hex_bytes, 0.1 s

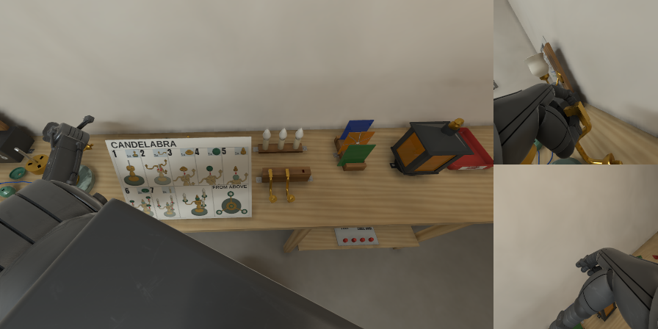R 453 60 190, -51 52 69, 79 -3 61, 81, tips 13 -10 103, 18 89 104, 3 90 105, -11 90 102, -24 88 86. L -626 570 489, -29 86 42, 89 40 -23, 0, tips 16 -39 86, 21 -46 93, 4 -41 89, -8 -31 50, -18 -34 45. Base. Head 26 57. Camera 1539, 0 84 54, 100 0 0

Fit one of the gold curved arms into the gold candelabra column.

80080080080080080000080080080080080080080080080080080080080080080081182980B7D281886FFE9800800800800800800800800800800800800800800800800800800800800
